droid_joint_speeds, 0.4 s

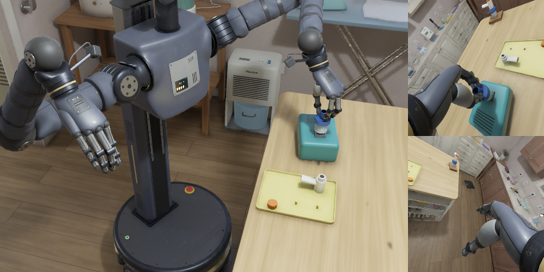R joints 12 90 44 102 94 -109 12, 354 -496 350, 0 0 -100, 100 0 0, 96, tips 15 -12 123, 21 106 124, 4 106 125, -13 107 122, -28 104 102. L joints 129 52 -121 118 79 -59 60, 522 192 163, -1 1 -100, -99 17 1, 15, tips 16 -31 124, 23 -60 125, 6 -62 125, -10 -41 58, -21 -40 52. Torso joints 622. Base. Camera 1016 -874 966, -53 57 -62, 73 68 -1

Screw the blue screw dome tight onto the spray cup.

[0.00, 0.00, 0.00, 0.00, 0.00, 0.00, 0.00, 0.00, 0.000, 0.000, 0.000, 0.000, 0.000, 0.000, 0.000, 0.000, 0.000, 0.000, 0.000, 0.000, 0.000, 0.000, 0.000, -0.45, 0.22, 0.44, -0.41, 1.09, 0.22, -2.46, 0.99, -0.003, 0.001, 0.001, 0.000, 0.000, 0.000, 0.000, 0.000, 0.000, -0.002, -0.003, -0.002, -0.001, -0.002, -0.002, 0.001, 0.000, 0.000, 0.000]
